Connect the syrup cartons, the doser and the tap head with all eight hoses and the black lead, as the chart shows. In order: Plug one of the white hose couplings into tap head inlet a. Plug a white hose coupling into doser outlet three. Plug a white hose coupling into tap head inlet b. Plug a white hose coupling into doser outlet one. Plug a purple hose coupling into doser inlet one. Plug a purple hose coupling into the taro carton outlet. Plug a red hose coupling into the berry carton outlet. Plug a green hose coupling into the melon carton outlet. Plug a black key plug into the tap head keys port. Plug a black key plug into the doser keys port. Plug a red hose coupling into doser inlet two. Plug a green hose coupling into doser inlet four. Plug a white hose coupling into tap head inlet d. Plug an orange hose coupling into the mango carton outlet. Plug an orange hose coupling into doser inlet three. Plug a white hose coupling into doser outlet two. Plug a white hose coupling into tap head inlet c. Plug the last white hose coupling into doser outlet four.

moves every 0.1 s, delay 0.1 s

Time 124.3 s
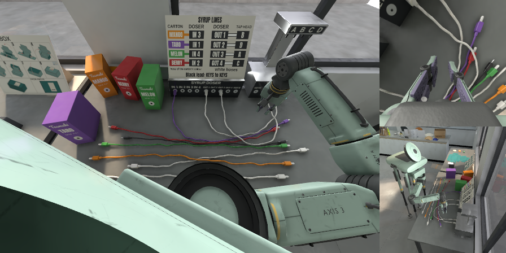C557 R592617349517598513561501421025e597576253 E524557

R549506491500512499500e500501493
R541506493500510499500e500500496
R531506495500508499500e500501498
R520506497500505499500e500501500
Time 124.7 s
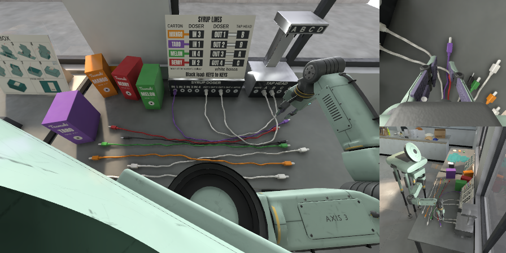C557 R615619344519598510545500411025e597576250 E524557

R512504498500503499500
R505501499
hold
hold
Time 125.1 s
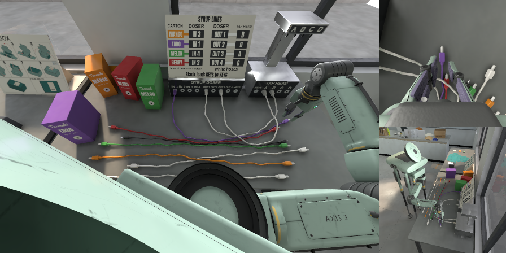C557 R621621343520598508540500408025e597576250 E524557

hold
hold
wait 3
R500505501
R500510502
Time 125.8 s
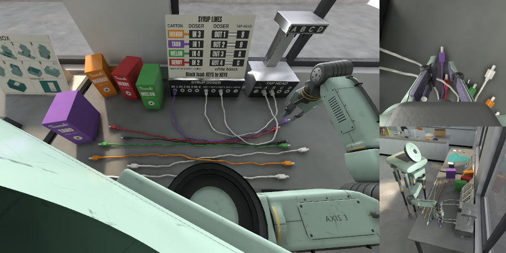C557 R621621343520598509540500408025e597576250 E524557

R501514503
R501514502
R500514500
R500511500
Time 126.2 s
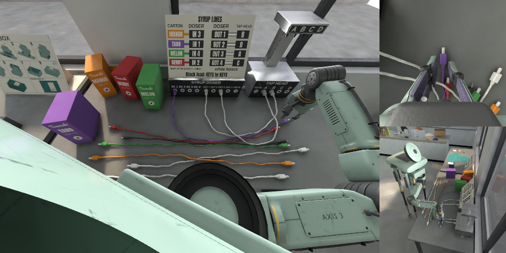C557 R622626344520598509540500408025e597579250 E524557

R500510500
R500509500
R500507500
R500505500
